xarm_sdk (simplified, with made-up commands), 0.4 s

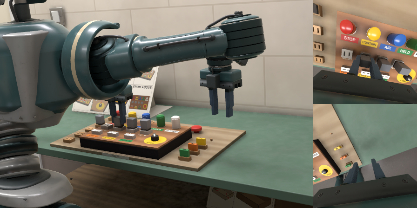R 385 -348 163, -1 0 -100, -17 -99 0, 39. L 423 64 89, 0 0 -100, 0 -100 0, 27. Base. Camera -730 -902 530, 79 55 -26, 55 -83 -9
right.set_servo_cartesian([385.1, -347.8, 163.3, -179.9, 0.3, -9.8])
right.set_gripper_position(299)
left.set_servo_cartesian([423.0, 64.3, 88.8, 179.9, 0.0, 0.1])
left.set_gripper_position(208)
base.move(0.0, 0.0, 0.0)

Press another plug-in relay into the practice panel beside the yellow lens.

right.set_servo_cartesian([385.2, -347.8, 163.3, -179.9, 0.3, -9.8])
left.set_gripper_position(293)
base.move(-0.1, -0.2, 0.0)
